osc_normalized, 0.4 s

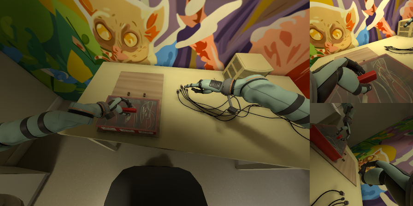R 510 -180 151, 39 25 -88, 34 85 39, 0, tips 27 65 79, 24 92 102, 5 34 54. L 433 138 91, 1 -54 -84, -100 2 -2, 30, tips 13 -18 105, 18 -60 105, 4 -62 104. Base. Head 2 44. Camera 186 2 533, 55 2 -84, 3 -100 -1

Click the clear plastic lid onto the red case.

[0.000, 0.000, 0.000, 0.000, 0.000, 0.000, 1.00, 0.000, 0.000, 0.000, 0.000, 0.000, 0.000, 0.000, 0.000, 0.000, 0.000, 0.014, 0.163, 0.000, 0.000, 0.000, 0.01, -0.006, 0.000, 0.001, -0.006, -0.003, 0.000, 0.000, 0.000, 0.000, 0.000, 0.000, 0.000, 0.000, 0.000]
